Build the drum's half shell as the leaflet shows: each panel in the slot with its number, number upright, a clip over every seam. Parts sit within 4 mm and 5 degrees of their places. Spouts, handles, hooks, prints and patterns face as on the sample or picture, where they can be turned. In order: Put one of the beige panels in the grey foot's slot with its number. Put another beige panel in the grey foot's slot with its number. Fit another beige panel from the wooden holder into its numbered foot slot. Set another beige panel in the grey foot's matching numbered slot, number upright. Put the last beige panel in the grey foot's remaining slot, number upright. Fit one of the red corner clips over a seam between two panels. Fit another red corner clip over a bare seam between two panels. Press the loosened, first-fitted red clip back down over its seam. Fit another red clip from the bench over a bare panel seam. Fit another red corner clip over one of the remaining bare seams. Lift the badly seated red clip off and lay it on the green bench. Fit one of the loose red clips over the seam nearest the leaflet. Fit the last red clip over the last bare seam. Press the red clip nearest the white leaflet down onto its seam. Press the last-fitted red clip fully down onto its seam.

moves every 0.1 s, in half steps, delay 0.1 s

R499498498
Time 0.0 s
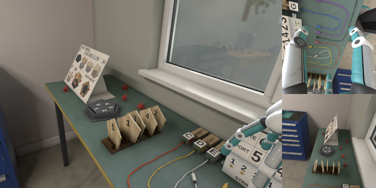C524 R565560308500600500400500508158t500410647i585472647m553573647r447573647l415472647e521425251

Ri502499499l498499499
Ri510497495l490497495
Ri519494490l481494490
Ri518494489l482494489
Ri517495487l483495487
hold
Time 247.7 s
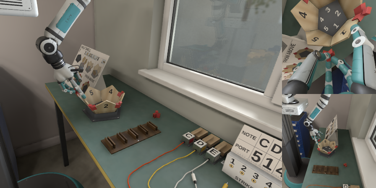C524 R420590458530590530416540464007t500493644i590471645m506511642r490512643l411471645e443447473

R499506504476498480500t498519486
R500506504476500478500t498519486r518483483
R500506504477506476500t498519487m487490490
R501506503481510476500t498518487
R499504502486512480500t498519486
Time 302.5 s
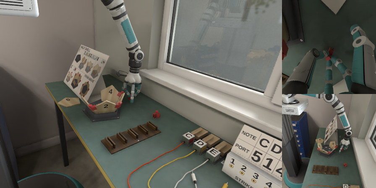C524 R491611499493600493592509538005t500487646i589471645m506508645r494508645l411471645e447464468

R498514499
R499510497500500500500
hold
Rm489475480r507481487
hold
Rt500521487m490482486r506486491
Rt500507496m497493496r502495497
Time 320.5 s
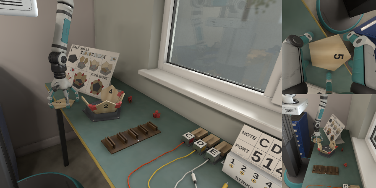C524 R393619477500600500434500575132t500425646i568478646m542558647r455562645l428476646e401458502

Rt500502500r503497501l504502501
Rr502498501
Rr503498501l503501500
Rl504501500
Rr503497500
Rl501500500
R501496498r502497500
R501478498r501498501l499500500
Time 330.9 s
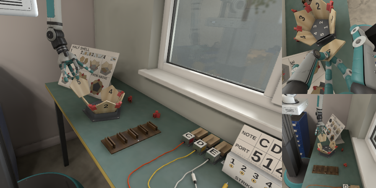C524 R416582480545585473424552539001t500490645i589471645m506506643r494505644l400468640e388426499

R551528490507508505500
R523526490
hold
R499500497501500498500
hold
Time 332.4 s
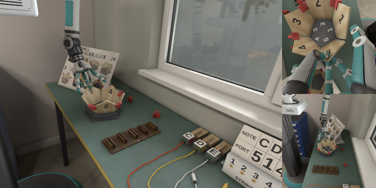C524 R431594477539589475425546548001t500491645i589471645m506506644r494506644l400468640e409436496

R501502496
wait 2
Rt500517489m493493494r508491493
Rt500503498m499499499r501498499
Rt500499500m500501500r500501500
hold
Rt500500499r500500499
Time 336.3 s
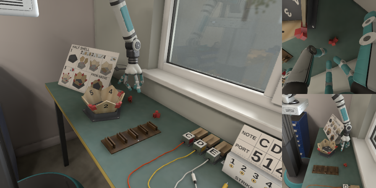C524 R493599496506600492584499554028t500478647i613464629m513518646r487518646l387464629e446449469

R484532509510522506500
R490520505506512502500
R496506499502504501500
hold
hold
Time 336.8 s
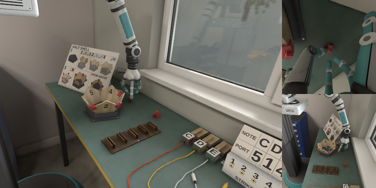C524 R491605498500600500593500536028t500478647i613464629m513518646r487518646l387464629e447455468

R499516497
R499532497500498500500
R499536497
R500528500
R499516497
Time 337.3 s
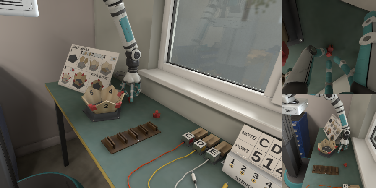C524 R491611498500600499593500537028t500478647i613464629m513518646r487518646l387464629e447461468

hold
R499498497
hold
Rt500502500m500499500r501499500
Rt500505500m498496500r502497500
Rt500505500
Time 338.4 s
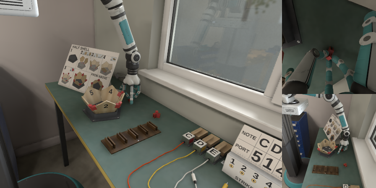C524 R491613498500600499593500537014t500486647i613464629m509512647r491513646l387464629e447463468

Rt500500499m500500499r501498500
Rt500511493i498500502m494491494r506492495l502500502
Rt500522485i495501504m488484487r511485488l506502505
Rt500529479i494502505m484478482r515480482
R499492497t500527479i494502505l506502505
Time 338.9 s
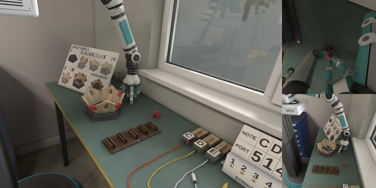C524 R490613498500600499593500537008t500489646i611464631m507510646r493511646l389464631e447463468

R500468496500496500500i494502505r513479483l506502505
R497442492496490500500i494502505m486479483l506502505
R494428483489478502500t500526480i494502504r512479483l506502504
R487422473480464503500i494502504l506502504
R477414465473450505500i493502504l505502503
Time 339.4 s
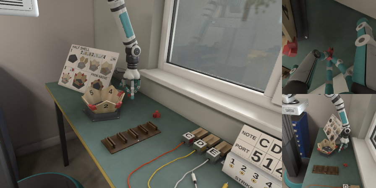C524 R490603496500600496589502545007t500490646i602467638m507510646r494511646l399467639e447453469

R465406463467444507500i493502504l506502503
R449404466467442507500i493502504
R434410471467444509500i494502503l505501502
R419428476470450510500i495502502l505501502
R410446483475456510500
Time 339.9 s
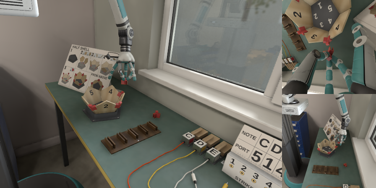C524 R479578487504595469556524580007t500490646i592470644m507510646r494511646l407470643e438430473

R404472493479458511500
R405496502482456514500m487478482
R413528514480450518500
R425554523480446520500
R442570527484450520500
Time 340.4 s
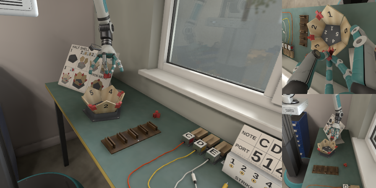C524 R454574486511588453513545588007t500490646i589471645m507510646r494511646l411471645e423425483

R458572527490456515500
R470564523493466512500
R480550518495474509500m487478483r511478483
R490528509498486506500
hold
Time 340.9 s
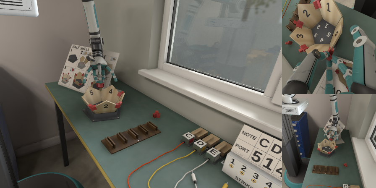C524 R443591493518584449473554580007t500490646i589471645m507510646r494511646l411471645e416443495

hold
hold
hold
R503502497497510501500
R508506495497518503500
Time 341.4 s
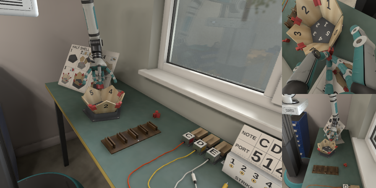C524 R443593494518584449472554579007t500490646i589471645m507510646r493511646l411471645e415444495

R507508494497512503500
R503508493
R501506492
R501506492m488477483
R500504489503498497500
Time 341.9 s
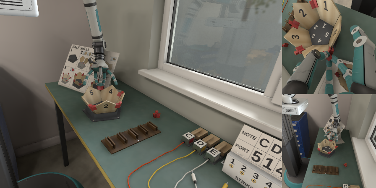C524 R444595493512583446477555580007t500490646i589471645m507510646r494511646l411471645e418447494

R499502487506498496500
R498502489505498498500
hold
hold
R500502496496502500500
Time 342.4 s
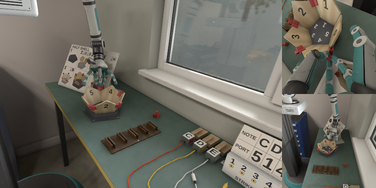C524 R444595493515585449477553582007t500489646i589471645m507509646r494510645l411471645e418445494

R498498499491504501500m488478483r510478483
R497498501
hold
R499498497
hold
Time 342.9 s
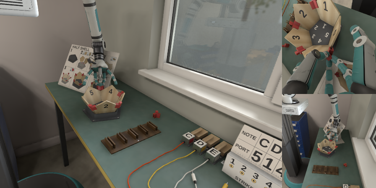C524 R444595493513583445479556580007t500489646i589471645m507509646r493510645l411471645e417447495

R501498498499500502500
R500498496501500503500
R501498492503500503500
R499496491504500501500
R499496491504500500500
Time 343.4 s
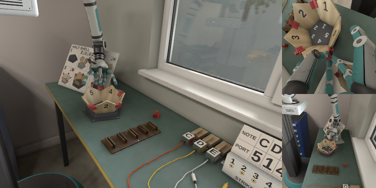C524 R444594492512584446477555580007t500489646i589471645m507509646r493510645l411471645e418447494

hold
R500498496
hold
hold
R497500497500498496500m489478483r509478483
R494502498499496491500
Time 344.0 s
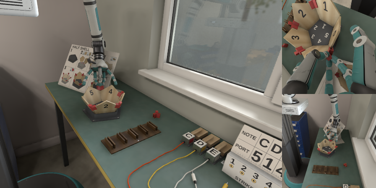C524 R444594492512584448477554581007t500489646i589471645m507509646r493510645l411471645e418445494

R495504496501496492500
R497506492502496494500
R500506489
R501508487501498498500
hold
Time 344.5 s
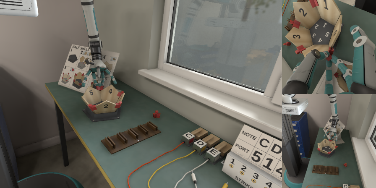C524 R443595492519584449478555581007t500489646i589471645m507509645r493510645l411471645e416445495

R500508489m491479485
hold
hold
R497508490498496493500
R495508490498492484500
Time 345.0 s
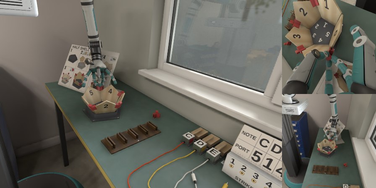C524 R443595492520584449478555581006t500488646i589471645m507509645r493509645l411471645e416446495

R496512488498492484500
R497514486498494489500
R499514485500496494500t500528479m486482485r514482485
hold
hold
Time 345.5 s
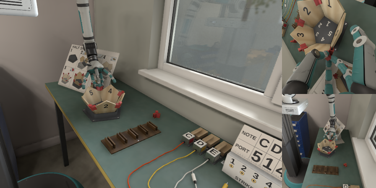C524 R443596492532580450479558579006t500488646i589471645m506508644r493509644l411471645e411447498

R502516484498500499500
R503520482
R503522480498500499500
R502524479
hold
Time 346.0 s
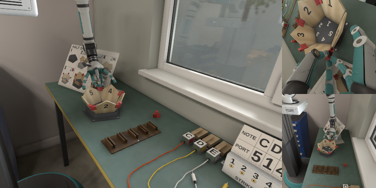C524 R443596491533580449479559578005t500487647i589471645m505507643r495508644l411471645e411448498

R501520481
hold
hold
R499510487500498500500
R497504490500494496500
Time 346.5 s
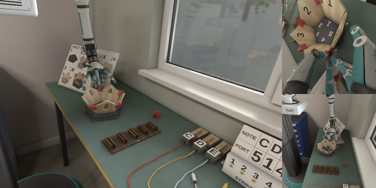C524 R443597491533579449480559578004t500487646i589471645m505508643r495508644l411471645e411449498

R498504493500490494500
R498504493500490496500
R499504491499494497500
R501504492501496498500
hold
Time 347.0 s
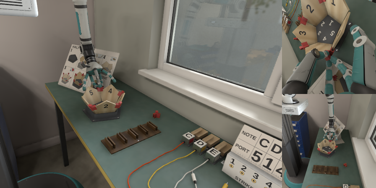C524 R443597491539578451476560576005t500487646i589471645m504508644r494508644l411471645e409449499

hold
R504500495503504508500
R505496498505508515500
R507496498506510517500
R509496499507508515500m488480484
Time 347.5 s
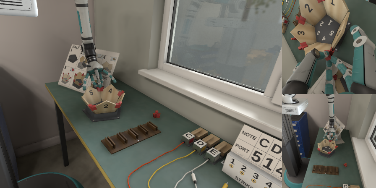C524 R443596491534581452475557578005t500488646i589471645m504509644r495508644l411471645e411447498

R506498500505504508500
hold
hold
R503504499
R504508501502500501500
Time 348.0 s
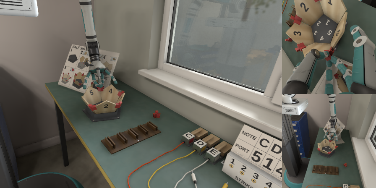C524 R444596491526584453474553581005t500488646i589471645m505509644r495509645l411471645e415445496

R504510501504500501500
R504514501
R503518497504500500500
R503520493
R502524490504500501500
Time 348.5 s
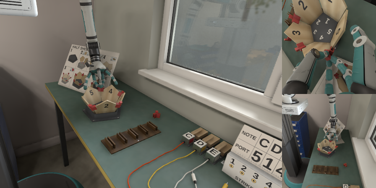C524 R445597492526585454474552582004t500487646i589471645m505508644r495508644l411471645e415446495

R502528488
R501528485
hold
Rt500529479m488482485
hold
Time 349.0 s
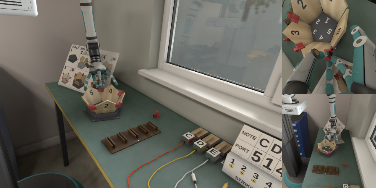C524 R445598492526585455474551582004t500487646i589471645m505508644r496508644l411471645e416446495

hold
R501526487504500500500
R499530485505498498500
R498534484
R498536482506498500500
hold
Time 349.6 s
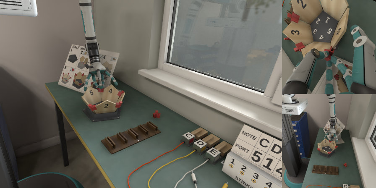C524 R445598491528585456474551582004t500487646i589471645m505508644r496508644l411471645e415447496

hold
hold
R498532484
R498532484
R497530480
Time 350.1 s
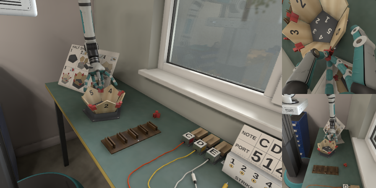C524 R444599491529586457473550582004t500488646i589471645m504508644r496508644l411471645e415446496

R498528478
Rt500526482i501500500m490483487r509484487
Rt500522486i502499499m492486490r507486490l498500500
Rt500519489i504499499m494489493r505489492l497499499
Rt500515493i505498498m496492496r503492495l495499498
Rt500511495i506498497m498495498r501495497l494498496
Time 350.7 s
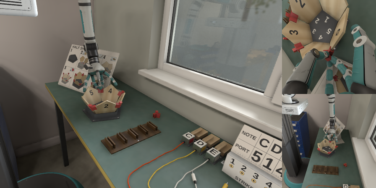C524 R444599491529586458473549583004t500488645i591471644m504508644r496509644l409470644e415446496

R501522481t500507498i507498496m500498500r499498500l492498495
R504516484500504504500t500506498i508497495m501498500l492497495
R508512486500504506500i508497495l492497495
R509510486500504506500
Rt500506497i503499497m500495498r500495498
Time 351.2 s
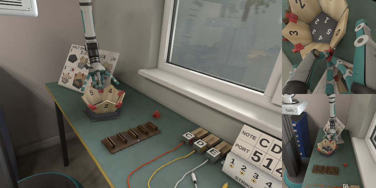C524 R445599491527587458473549583007t500489646i602467638m504511645r495511645l398467638e416446495

R505512487499502502500t500507497i503499497m499494498
Rt500508496i502500499r500494497
Ri499500500m498492497r501493497
R503510486t500509496i497501502l501501501
R501506485t500510495m497491496r502492496
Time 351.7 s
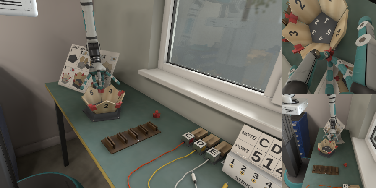C524 R445599490525587457474549583007t500490645i604466636m505511645r496512645l396466636e417446494

R500504483
R498508482501498498500t500511494i498501501m496489495r503490495l502500501
R494516481501498496500t500512493i498501502r503489494l502500501
R493522478500496496500t500513492i498501502m496488494
R492526476500496496500m495488494r504488494l502501501
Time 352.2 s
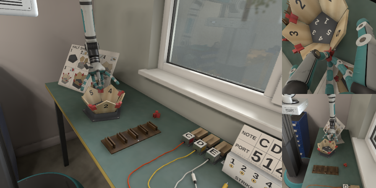C524 R444599490527587459473548583007t500490645i602467638m504512645r495512645l398467638e417445495

R497526475t500514492i498501501m495487494r505488493
hold
Ri498500501r505488493l501500501
hold
R500522478
R501514485499504504500
R503504493497506507500
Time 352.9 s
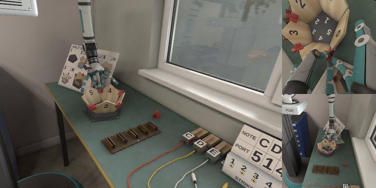C524 R444599490530586459472548583007t500490645i599468640m504511645r495512645l401468640e415445495

R506500496498508510500
R510498497500508511500t500516490m495486492r505487492l501501501
R508498497t500516489i499501501m494485491r506486491
R506500496499502502500t500517489m493484490r506485491l502501501
Rt500518488i498501501r507484490
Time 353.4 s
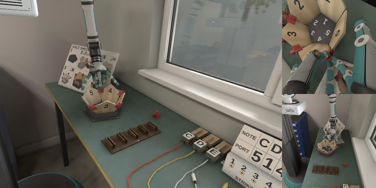C524 R444598490521588457473547584007t500490645i599468640m504512646r496513646l401468640e418444494

Rm492483489
Rt500515491m494487492r505488492l501500500
R501500496t500505497i501500500m498495497r502496497l500499500
R500498496t500499500m500501500r499500500l499500500
Rr499500500
Rt500499500m500500499r499500500
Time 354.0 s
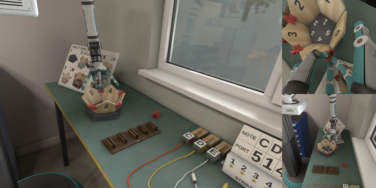C524 R445598490521588457473548584010t500488646i598469641m505513646r494514646l402468641e418444494

R499500497m500500499r500501499
Rt500497499m501502499r500502499
Rt500492499i505498496m504504500r497504499l495498497
Rt500489500i510497493m505504501r496504500l490497493
Rt500493501i511496492m505503501r496502501l491497493
Ri509497493r497501501l492497493
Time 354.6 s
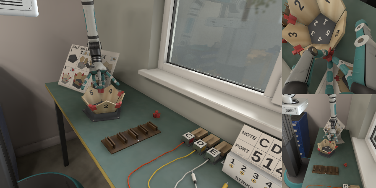C524 R444598490521588457474548584022t500481645i602467638m509516646r491517646l397467638e418445494

Ri505498495l493497494
Ri504499496m501500500r499500500l493497494
Ri503499497m501500500r499500500l496499496
Ri502499498
Rl498499498
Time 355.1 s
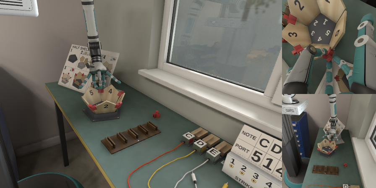C524 R444598490521588457473548584027t500478646i610465632m512518646r488518647l389464631e418445494

Ri504499496l498499498
Rl496499496
R499482504
R495452513l497499497
R502426516501504503500
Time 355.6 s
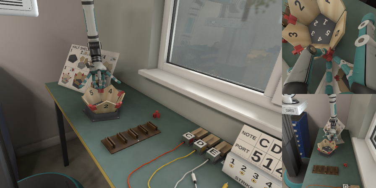C524 R444597491521588457473548584028t500478646i610465632m513518646r487518647l389464631e418443494

R520412510502510505500
R552428494505518508500
R588464467508526512500
R612496448512528513500
R619514440514526514500
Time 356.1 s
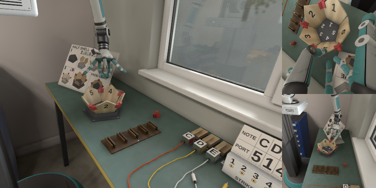C524 R455579491510590459482543589028t500478646i611465631m513518646r487518647l388464630e425429484

R617524440515522512500
R615528441518516509500
R613532440521510506500
R613538440522504504500
R612542442521500502500
